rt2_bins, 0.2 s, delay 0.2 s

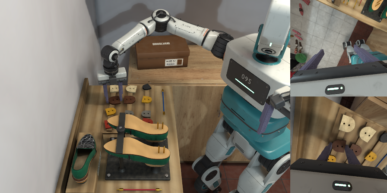R 517 -429 913, 0 0 -100, -96 27 0, 55. L 322 300 1220, 0 0 -100, 0 -100 0, 128. Camera 908 566 1857, -37 -65 -66, -87 49 0

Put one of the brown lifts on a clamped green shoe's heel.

0 128 128 132 128 128 128 164 128 128 128 128 128 128 0
